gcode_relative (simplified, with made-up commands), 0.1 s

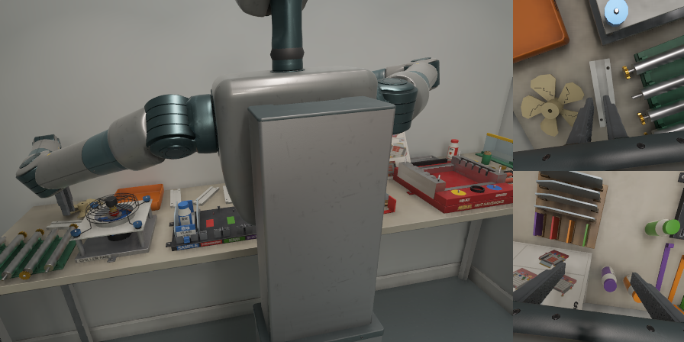R 603 -299 169, 0 0 -100, 0 100 0, 128. L 580 727 61, 0 0 -100, -98 18 0, 20. Base. Camera -562 174 601, 91 -14 -38, -18 -98 -6

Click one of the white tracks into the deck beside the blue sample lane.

T2 G91 G1 X0.1 Y0.0 Z-6.3 A0.0 B-0.1 C0.4 S19.8
